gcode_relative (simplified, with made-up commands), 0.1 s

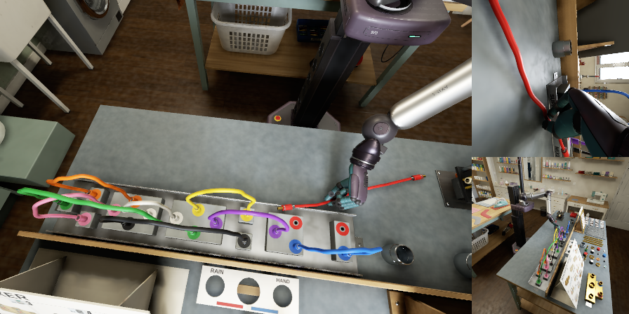R 642 -109 876, 27 -58 -76, 91 42 0, 0, tips 16 37 125, 16 53 126, 6 44 68, -10 40 60, -21 40 55. Base. Camera 822 -372 1506, -41 -5 -91, -13 99 1

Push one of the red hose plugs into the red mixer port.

M100 (ring) 0.0 0.5 -1.2
